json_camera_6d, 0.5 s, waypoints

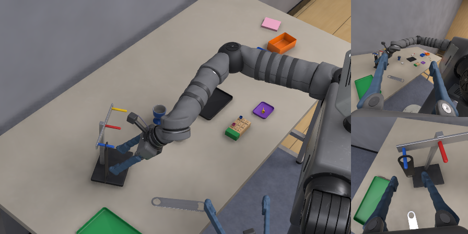R -175 131 1668, -70 41 58, 17 -69 70, 72. L 145 205 1264, -11 -66 74, 99 -4 11, 124. Camera 2233, 8 -70 -71
{"right": {"position": [-0.175, 0.131, 1.668], "rotation": [-0.689, -0.595, -0.413, 0.172, -0.689, 0.704], "gripper": 0.072}, "left": {"position": [0.145, 0.205, 1.264], "rotation": [0.043, -0.750, -0.660, 0.992, -0.044, 0.114], "gripper": 0.124}}

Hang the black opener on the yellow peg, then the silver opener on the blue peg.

{"right": {"position": [-0.221, 0.158, 1.708], "rotation": [-0.688, -0.596, -0.414, 0.172, -0.688, 0.705], "gripper": 0.072}, "left": {"position": [0.145, 0.205, 1.264], "rotation": [0.043, -0.750, -0.660, 0.992, -0.044, 0.114], "gripper": 0.124}}
